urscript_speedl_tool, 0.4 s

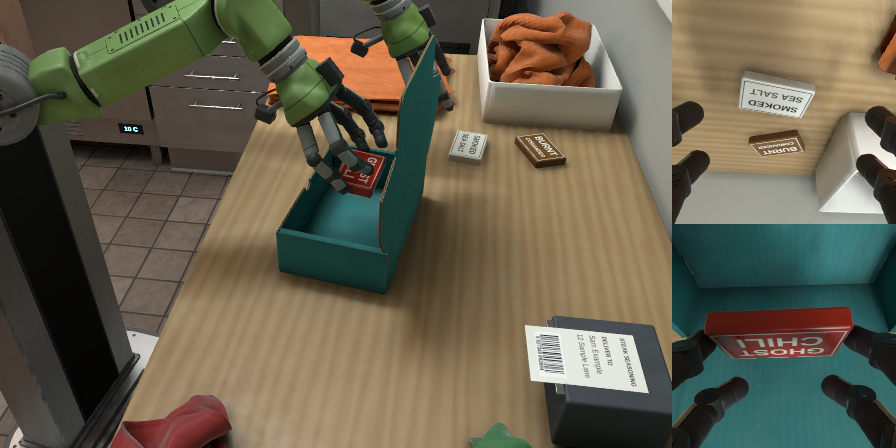R 34 482 742, 62 76 -20, 31 0 95, 81, tips 18 -51 146, 18 46 147, -18 34 146, -18 -33 146. L 164 504 984, 49 87 -5, 10 0 100, 104, tips 18 60 147, 18 -60 146, -18 -60 146, -18 60 146. Base. Camera 613, 0 63 78, 100 0 0

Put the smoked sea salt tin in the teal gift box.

speedl(in_tool([0.000, 0.001, 0.000, 0.00, 0.00, 0.00]), a=5) # right
rq_move(123) # right
set_thumb([0.000, 0.000, 0.000]) # right
set_index([0.000, 0.000, 0.000]) # right
set_middle([0.000, 0.002, 0.000]) # right
set_ring([0.000, -0.004, 0.000]) # right
speedl(in_tool([-0.056, -0.013, 0.095, 0.24, 0.00, 0.44]), a=5) # left
rq_move(43) # left
set_thumb([0.000, 0.000, 0.000]) # left
set_index([0.000, 0.000, 0.000]) # left
set_middle([0.000, 0.000, 0.000]) # left
set_ring([0.000, 0.000, 0.000]) # left
set_base([0.000, 0.000, 0.000])
